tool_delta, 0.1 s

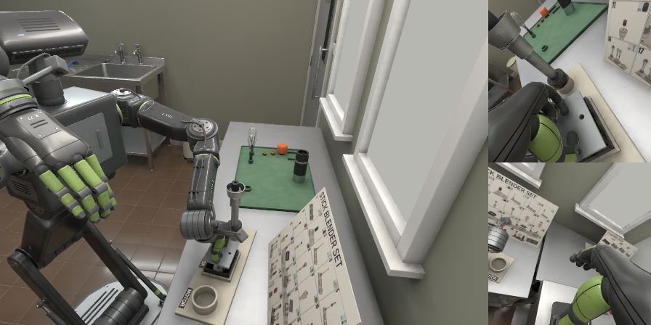R -246 279 356, 0 100 0, 92 0 -39, 96, tips 15 -12 123, 21 106 124, 4 106 125, -13 107 122, -28 104 102. L -41 656 587, 4 100 -1, -27 0 -96, 16, tips 16 -25 107, 17 -68 108, 6 -45 63, -10 -43 56, -22 -42 51. Base. Camera 721, 2 51 86, 100 -3 0

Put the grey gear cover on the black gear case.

R500500500 L499500506501509501485t500495498i501506498m500500500r500501500l500500500 B500500500
